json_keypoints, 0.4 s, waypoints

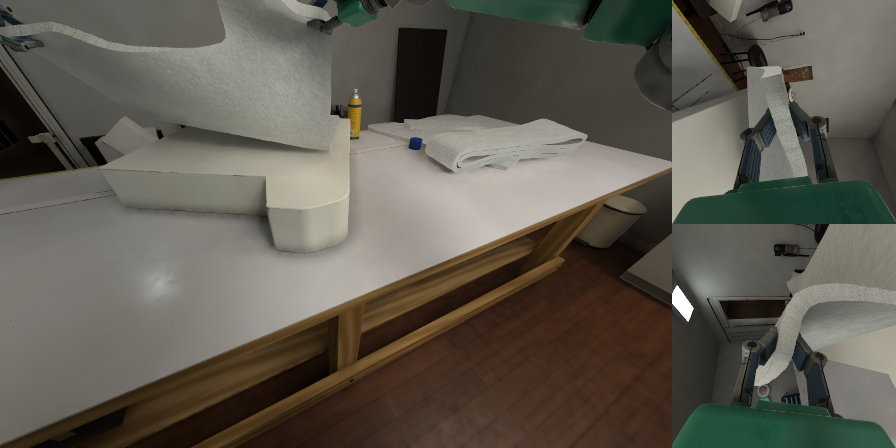R 743 44 427, 64 74 -21, -27 -5 -96, 8. L 744 637 396, 96 12 -26, 26 2 97, 10. Base. Camera 131 3 375, 79 -1 -62, -1 -100 0
{"right": {"points": [666.1, -44.8, 451.9, 746.3, 44.8, 440.1, 738.8, 43.5, 413.0]}, "left": {"points": [629.3, 622.0, 426.9, 748.1, 636.9, 410.3, 740.4, 636.1, 381.4]}, "base": [0.0, 0.0, 0.000]}

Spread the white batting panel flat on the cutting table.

{"right": {"points": [665.0, -44.1, 452.2, 744.3, 45.1, 436.6, 739.0, 44.3, 417.3]}, "left": {"points": [629.5, 621.2, 427.3, 746.9, 636.2, 405.5, 741.7, 635.6, 386.2]}, "base": [0.0, -0.1, 0.000]}
